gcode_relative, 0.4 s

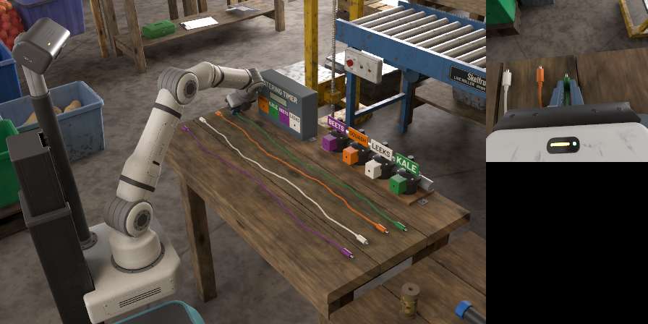R 600 419 857, -7 62 -78, 99 11 0, 12. Base. Camera -128 -1329 1834, 33 77 -54, 90 -43 -7

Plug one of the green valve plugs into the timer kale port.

G91 G1 X-21.8 Y-5.1 Z46.9 A0.1 B0.1 C-11.4 S0.4
